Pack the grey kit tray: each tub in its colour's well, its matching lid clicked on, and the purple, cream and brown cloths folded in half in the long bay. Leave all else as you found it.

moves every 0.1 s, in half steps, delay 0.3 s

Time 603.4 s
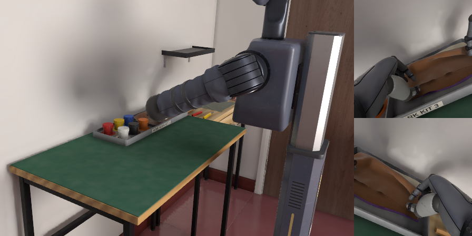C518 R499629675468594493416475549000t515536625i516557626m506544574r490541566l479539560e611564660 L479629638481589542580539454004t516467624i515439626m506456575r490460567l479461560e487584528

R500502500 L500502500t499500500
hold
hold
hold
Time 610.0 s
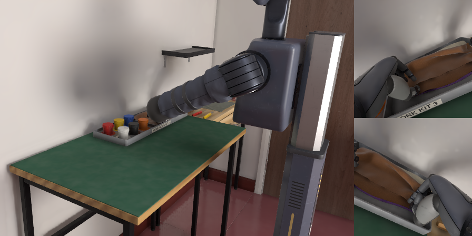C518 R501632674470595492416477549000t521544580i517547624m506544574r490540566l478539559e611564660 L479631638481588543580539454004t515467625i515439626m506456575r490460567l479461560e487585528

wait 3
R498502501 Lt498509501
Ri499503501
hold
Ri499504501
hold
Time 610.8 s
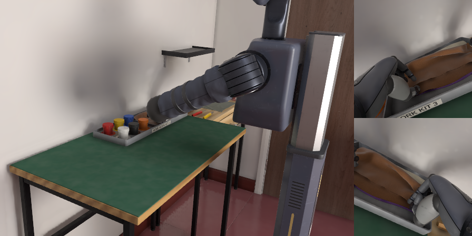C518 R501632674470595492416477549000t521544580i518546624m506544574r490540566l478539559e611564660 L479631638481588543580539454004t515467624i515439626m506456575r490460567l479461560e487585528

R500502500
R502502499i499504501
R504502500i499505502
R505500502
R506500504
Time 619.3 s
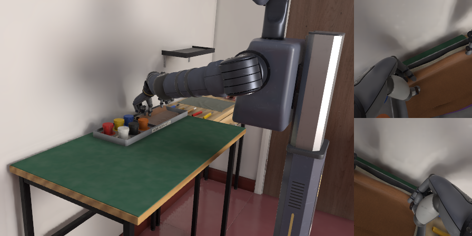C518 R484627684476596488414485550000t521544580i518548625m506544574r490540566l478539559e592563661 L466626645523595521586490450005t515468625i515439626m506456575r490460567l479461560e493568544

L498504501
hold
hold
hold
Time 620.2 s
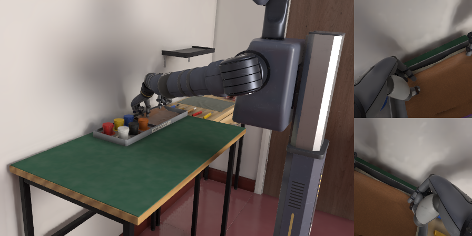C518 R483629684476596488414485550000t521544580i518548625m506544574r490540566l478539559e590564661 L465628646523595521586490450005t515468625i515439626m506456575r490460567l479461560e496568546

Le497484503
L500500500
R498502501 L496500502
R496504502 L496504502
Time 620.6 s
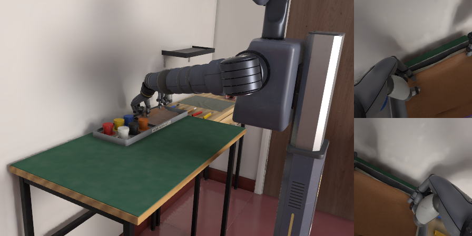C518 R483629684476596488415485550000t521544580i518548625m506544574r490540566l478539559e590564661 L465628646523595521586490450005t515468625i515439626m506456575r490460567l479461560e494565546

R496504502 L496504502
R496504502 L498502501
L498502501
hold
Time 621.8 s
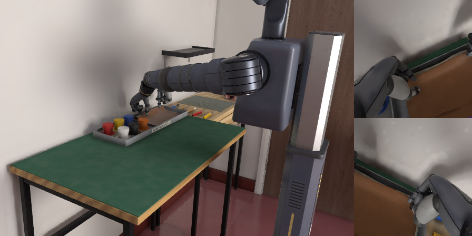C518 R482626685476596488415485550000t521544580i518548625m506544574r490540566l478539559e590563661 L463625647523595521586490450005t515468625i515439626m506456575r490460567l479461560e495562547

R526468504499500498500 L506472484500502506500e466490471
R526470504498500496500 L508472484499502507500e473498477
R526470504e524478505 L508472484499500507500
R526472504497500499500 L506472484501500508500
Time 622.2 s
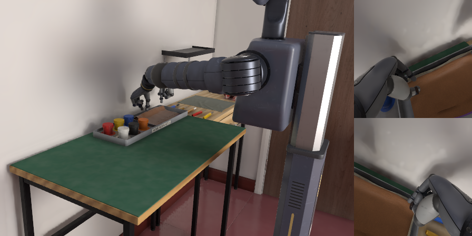C518 R486620685476596488415485550000t521544580i518548625m506544574r490540566l478539559e593561662 L464619645519596521587494450005t515468625i515439626m506456575r490460567l479461560e489559544

R528472504 L506472484501500508500
R528470504498500496500 L506472484499500507500
R526470504 L506474484499500507500
R521474504 L505476487500500506500
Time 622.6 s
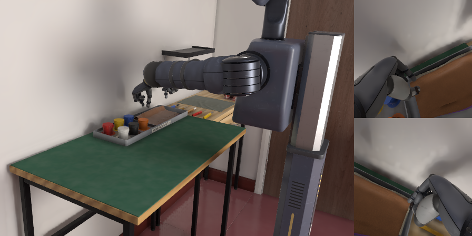C518 R491613687478597487414487550000t521544580i518548625m506544574r490540566l478539559e599557663 L465613641513597522587499450005t515468625i515439626m506456575r490460567l479461560e483557538

R518480501499498498500 L506482489500500504500
R513484501 L503484492500500504500
R510490502 L501490493
R505494502 L503494497
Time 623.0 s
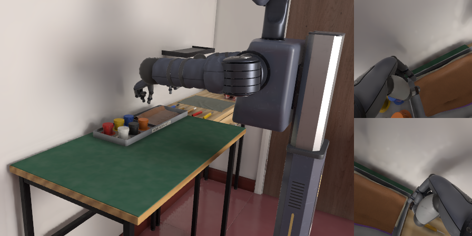C518 R497607687480597486414489550000t521544580i518548625m506544574r490540566l478539559e605554663 L467607638508597521587504450005t515468625i515439626m506456575r490460567l479461560e479553534

hold
hold
hold
hold
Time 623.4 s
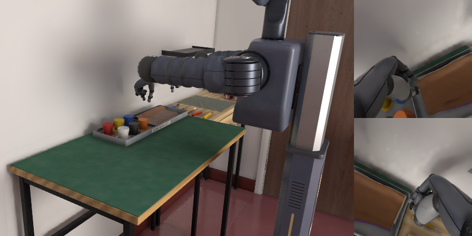C518 R498606688480597486414489550000t521544580i518548625m506544574r490540566l478539559e606553663 L467605637507597521587505450005t515468625i515439626m506456575r490460567l479461560e479552534

R508494494 L505496491501500502500t501503500i500497500
R518488492 L508488484t501511500i500488500
R528480490503502501500 L513478473502500504500t500519500i499480500e482508473
R538474486504502500500 L518470466502500506500t500524500i500476500
R547468483506500500500 L523466456502500506500t500526499i500475499
R554462479506500500500 L525460451501500508500t500525498i500477498
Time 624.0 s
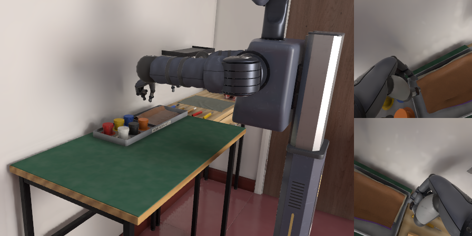C518 R501604687480597487414489550000t521544580i518548625m506544574r490540566l478539559e610552662 L468604635506597522587506450015t515475625i515432626m506456575r490460567l479461560e476552530

R560460477506500500500 L528458447501500508500t500518498i500483498
R560462477507500501500 L530458446501500508500
R560468477505500502500 L532464443501500508500e481474465
R561474474505500502500 L534474440501500508500e484478468
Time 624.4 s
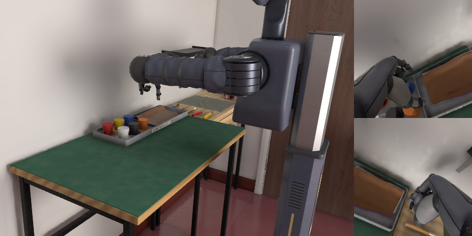C518 R510598684479597491414487550000t521544580i518548625m506544574r490540566l478539559e620549661 L472597627501597523586511451059t515503624i515403625m506456575r490460567l479461560e472551524

R563478474506500504500 L535478440502500510500e487480469
R562482472506500504500 L536482437502500510500
R562484472505500502500 L536482437500500511500
R561482474506500504500 L535484440500500511500
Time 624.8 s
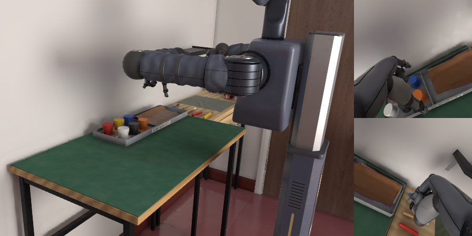C518 R523591679478597496415483549000t521544580i518548625m506544574r490540566l478539559e634545656 L479589615494597525585518451072t515513623i515394624m506456575r490460567l479461560e468546516

R553484478 L530486446501500508500e495474483
R543488480503500503500e544494464 L525488455500498506500e497470488
R531492487 L518492466500498504500e500480496
R522494491503500501500 L515496479499500503500
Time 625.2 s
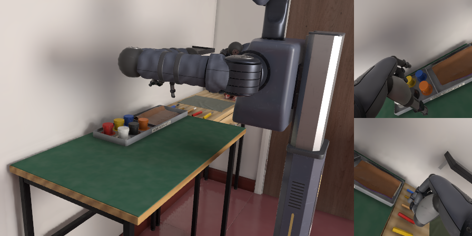C518 R537587673475597501416477549000t521544580i518548625m506544574r490540566l478539559e649541647 L487585601486595527584526451072t515513623i515394624m506456575r490460567l479461560e466543511

R511498495 L507498491
L503500497498500501500
R500500500 L499500498
hold
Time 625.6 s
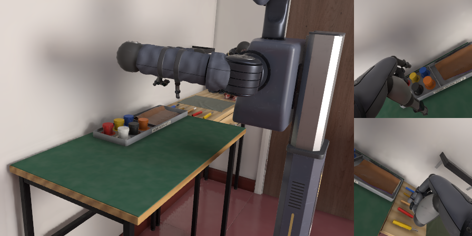C518 R545584670473596504416475548000t521544580i518548625m506544574r490540566l478539559e657540640 L491583593483594528583530452072t515513623i515394624m506456575r490460567l479461560e465539509

hold
Rt500500508i499509502m500499504r500500501
Rt498493527i499522504m500503520r500498513l501498506
Rt496470542i501541503m498525542r498510539l500500526
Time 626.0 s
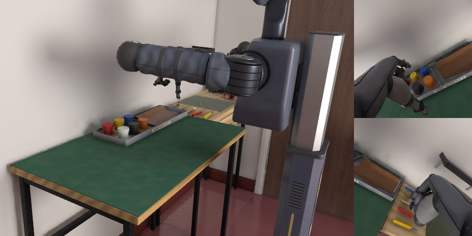C518 R545584670473596504416475548000t521544580i518548625m506544574r490540566l478539559e657540640 L491583593482594527583529452072t515513623i515394624m506456575r490460567l479461560e465539509

Rt495447532i503547497m498548542r497547553l497525546
Rt496453514i504533496m499556526r496564538l493560536
Rt499475500i503516496r500545514l494561513
Rt500491498m500518500r501520499l498537495
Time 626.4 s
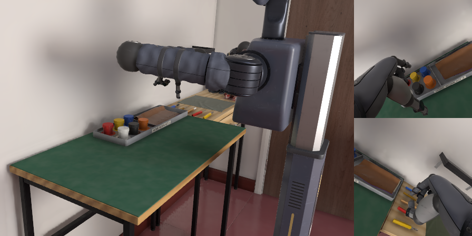C518 R545584670473596504416475548048t517515624i518590628m504568618r488553609l477541591e657540640 L491583593482594527583529452072t515513623i515394624m506456575r490460567l479461560e465539509

Rt500497499r501510498l500513494
Rm500502500l501505497
hold
Rl500501500
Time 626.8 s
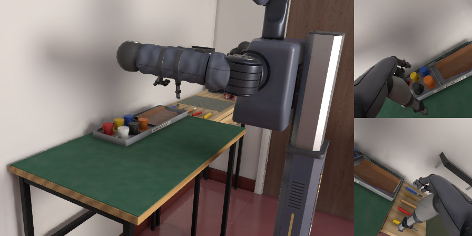C518 R545584670473596504416475548096t516489623i521606624m504605625r488600623l472601604e657540640 L491583593482594527583529452072t515513623i515394624m506456575r490460567l479461560e465539509

hold
hold
hold
hold
hold
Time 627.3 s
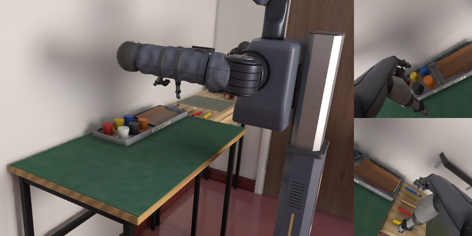C518 R545584670473596504416475548096t515488623i521606624m504606626r488606622l472605602e657540640 L491583593482595527583529452072t515513623i515394624m506456575r490460567l479461560e465539509

hold
hold
hold
hold
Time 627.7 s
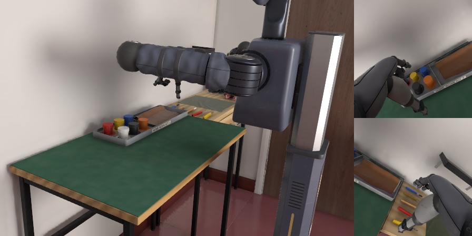C518 R545584670473596504416475548096t515488623i521606624m504606626r488606622l472604602e657540640 L491583593482595527583529452072t515513623i515394624m506456575r490460567l479461560e465539509

hold
hold
hold
hold
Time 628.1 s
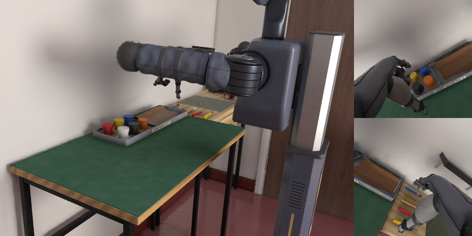C518 R545584670473596504416475548096t515488623i521606624m504606626r488606622l472604602e657540640 L491583593482595527583529452072t515513623i515394624m506456575r490460567l479461560e465539509

done
